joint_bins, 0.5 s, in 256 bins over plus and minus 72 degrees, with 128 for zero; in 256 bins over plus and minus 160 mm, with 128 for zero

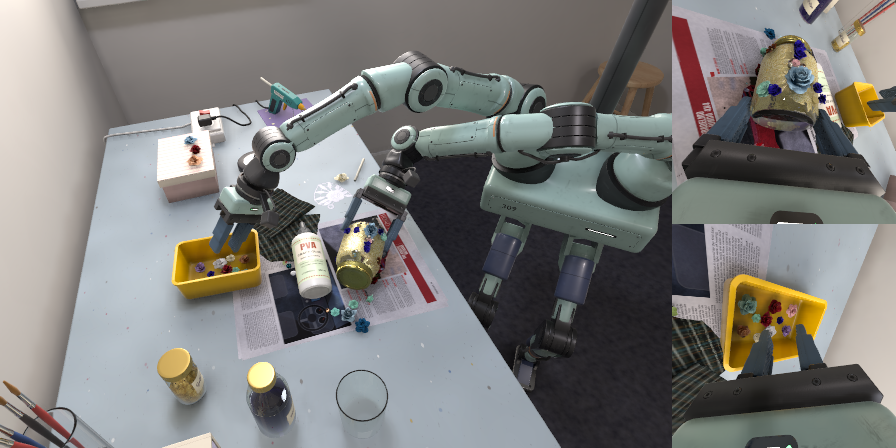R joints 21 40 -21 49 5 37 74, 509 -592 88, 48 -35 -81, 78 -27 57, 34. L joints -52 80 29 62 67 -76 140, 333 -365 49, 84 -7 -54, 21 -87 45, 87. Torso joints 209. Camera 890 -106 679, -62 -37 -69, -47 88 -5

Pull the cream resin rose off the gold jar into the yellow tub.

127 125 127 127 127 132 128 93 127 125 129 133 129 125 130 255 128
